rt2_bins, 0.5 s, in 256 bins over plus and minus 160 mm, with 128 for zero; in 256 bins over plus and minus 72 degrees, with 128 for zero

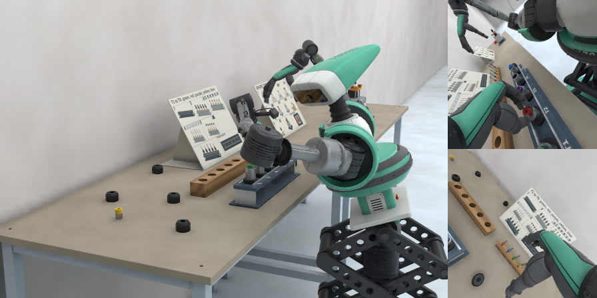R 359 -421 1062, 0 0 -100, 99 10 0, 96, tips 15 -12 123, 21 106 124, 4 106 125, -13 107 122, -28 104 102. L 382 -4 938, -1 -3 -100, 25 97 -3, 17, tips 15 -29 124, 25 -60 126, 6 -62 126, -10 -43 56, -22 -42 51. Base. Camera 87 2038 1473, 19 -95 -24, -98 -20 0

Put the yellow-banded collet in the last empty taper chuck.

0 128 128 128 128 128 128 0 128 128 128 128 128 128 128 128 128 128 128 128 128 128 128 182 172 135 129 128 158 156 128 134 128 127 119 128 128 121 128 128 129 133 128 130 132 128 128 128
